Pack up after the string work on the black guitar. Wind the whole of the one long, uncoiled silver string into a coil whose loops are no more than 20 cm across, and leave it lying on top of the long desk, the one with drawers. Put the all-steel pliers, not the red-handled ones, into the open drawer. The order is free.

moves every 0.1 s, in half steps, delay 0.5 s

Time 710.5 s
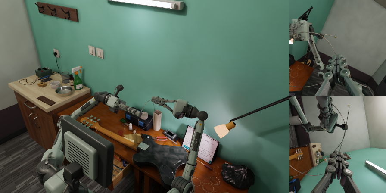C531 R516637468409491540522407530000e549708394 L495639440580500440454436439000e386698490

hold
hold
hold
hold
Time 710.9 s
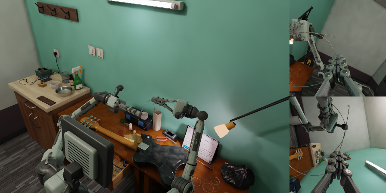C531 R516637468409491540522407530000e549708394 L495639440580500440454436439000e386698490

L498500501
L484500512
L466500525
L462500533497500502500
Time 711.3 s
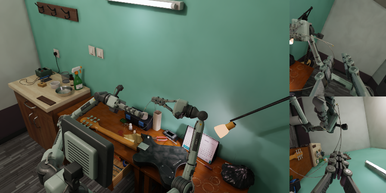C531 R516637468409491540522407530000e549708394 L495639440580500440454436439026e386698490

L469498536489498506500
L486494538476496515500
L501492542461492524500
L512490543451490532500
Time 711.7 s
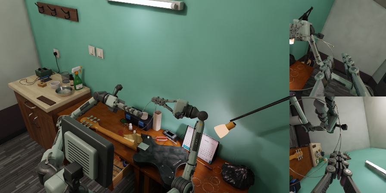C531 R516637468409491540522407530000e549708394 L492639442580500440454436439026e383699490

L516488545447490532500
L518488544448490531500
L517490542453490530500
L512490533461492524500
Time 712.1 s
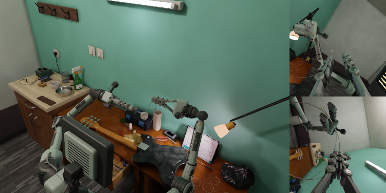C531 R516637468409491540522407530000e549708394 L488638451582499443464421450026e377699489

L508494521473494518500
L504498512486496508500
hold
hold
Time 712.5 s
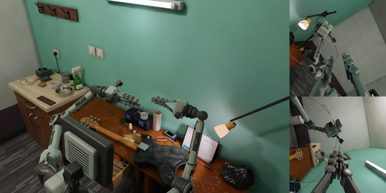C531 R516637468409491540522407530000e549708394 L492636461586499450489402483026e376694488

hold
hold
hold
hold
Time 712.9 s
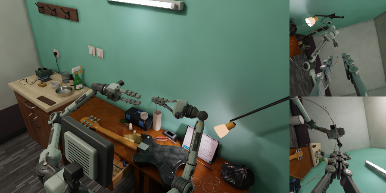C531 R516637468409491540522407530000e549708394 L493635464588499452497400496026e375692488

hold
hold
hold
hold
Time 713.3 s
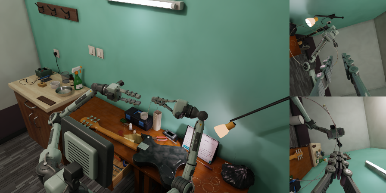C531 R516637468409491540522407530000e549708394 L493635464588499453496400496026e375692488

hold
hold
hold
hold
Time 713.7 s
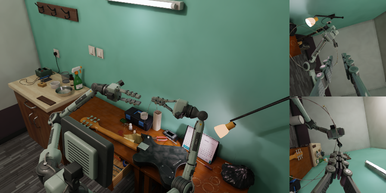C531 R516637468409491540522407530000e549708394 L493635464588499453496400496026e375692488

hold
hold
hold
hold
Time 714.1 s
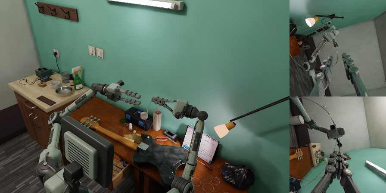C531 R516637468409491540522407530000e549708394 L493635464588499453496400496026e375692488

hold
hold
hold
hold
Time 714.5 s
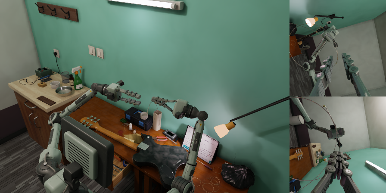C531 R516637468409491540522407530000e549708394 L493635464588499453496400496026e375692488

hold
hold
hold
hold
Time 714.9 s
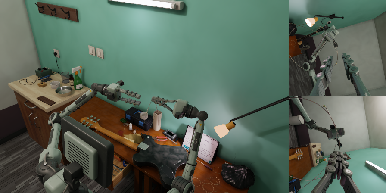C531 R516637468409491540522407530000e549708394 L493635464588499453496400496026e375692488

hold
hold
hold
hold
